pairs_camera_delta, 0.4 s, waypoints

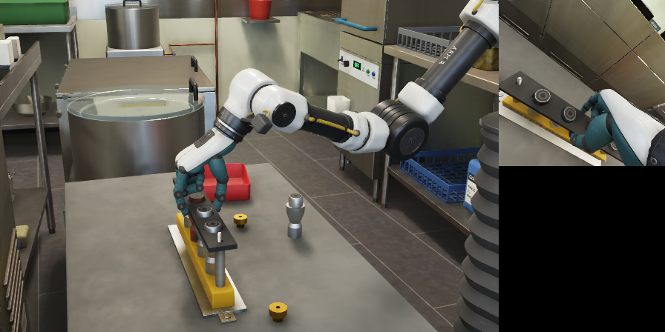R -87 72 1046, 0 94 34, -96 9 -27, 25, tips 15 19 124, 16 73 125, 6 44 67, -9 40 60, -21 39 55. Base. Camera 538, 0 -94 -34

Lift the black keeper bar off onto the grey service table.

position x=+13 y=-35 z=-8 rotation rx=+0.2 ry=+0.0 rz=+0.1 grip=-15 thumb thumb_x=+1 thumb_y=+17 thumb_z=-3 index index_x=+2 index_y=-16 index_z=-3 middle middle_x=+0 middle_y=+1 middle_z=-4 ring ring_x=+0 ring_y=+1 ring_z=-3 little little_x=+0 little_y=+1 little_z=-3 | base forward=+0 left=+0 turn_left=+0.0
